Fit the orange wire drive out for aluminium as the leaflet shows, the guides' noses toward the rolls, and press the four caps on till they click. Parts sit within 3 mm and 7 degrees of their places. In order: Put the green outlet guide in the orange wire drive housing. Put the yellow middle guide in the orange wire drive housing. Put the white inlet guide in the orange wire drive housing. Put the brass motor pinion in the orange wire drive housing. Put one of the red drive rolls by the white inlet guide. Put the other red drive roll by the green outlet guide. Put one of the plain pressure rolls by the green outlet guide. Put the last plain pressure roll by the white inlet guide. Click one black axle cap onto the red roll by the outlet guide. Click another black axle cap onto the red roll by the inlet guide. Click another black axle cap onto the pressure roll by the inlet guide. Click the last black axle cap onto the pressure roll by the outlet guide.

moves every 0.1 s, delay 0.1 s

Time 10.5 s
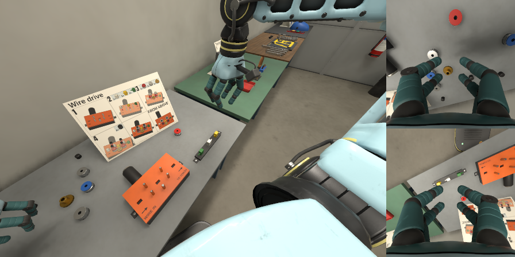C548 R525557334500600500413500451025t519479631i519520631m481521631r481480631e589500291 L387602255500600500413500451032t519524631i519476631m481476631r481524631e384549179

R501500499500500501500
R499502499499500504500
R496505498497499509500e506504498
R491508497495499516500e511506496
R486509497494499525500e516510493
R479509498494501534500e523516492
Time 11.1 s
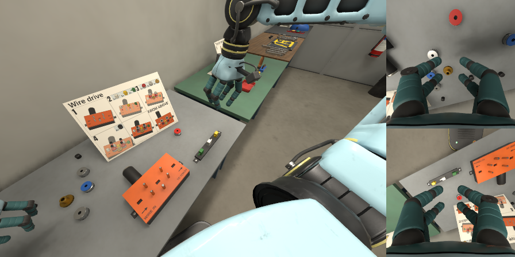C548 R523559333489599496414489451025t519479631i519521631m481521631r481479631e591501291 L387602255500600500413500451032t519524631i519476631m481476631r481524631e385549179

R474506502494503542500e527522492
R470501507496506549500e531527491
R468494515498511554500e532534493
R469489526500518557500e533540494
R475488537501527556500e531545496
